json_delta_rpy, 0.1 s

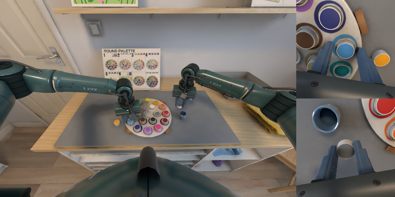R 509 -185 887, 0 0 -100, 17 98 0, 28. L 414 94 869, 0 1 -100, -17 98 1, 42. Base. Head 0 43. Camera 112 0 1308, 73 0 -68, 0 -100 0

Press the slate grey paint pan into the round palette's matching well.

{"right": {"position": {"x": -5.5, "y": 19.7, "z": 2.3}, "grip": 0.00}, "left": {"position": {"x": -0.1, "y": 0.0, "z": 6.9}}}
